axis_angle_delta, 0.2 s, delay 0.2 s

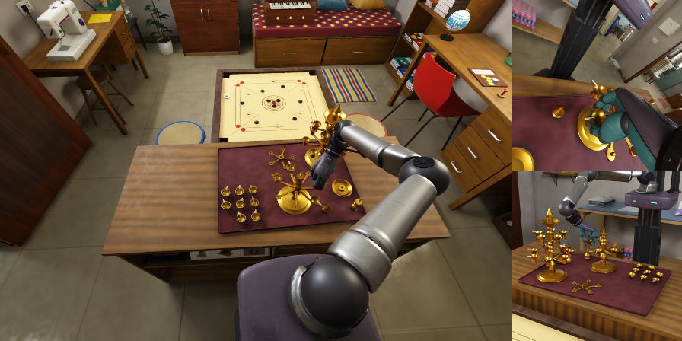R 482 -170 916, -5 4 -100, -75 66 7, 12, tips 16 35 123, 24 63 125, 6 61 124, -10 43 56, -22 42 50. Base. Head -6 54. Camera 15 144 1711, 58 -6 -81, -10 -100 0

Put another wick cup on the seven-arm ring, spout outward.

position: 0.0 0.0 -0.6; gripper: 0.0; thumb: 0.0 0.8 -0.2; index: -0.1 -0.5 -0.1; middle: 0.0 -0.2 0.0; ring: 0.0 0.0 0.0; little: 0.0 0.0 0.0
base: 0.0 0.0 0.0
head: 0.0 -0.1
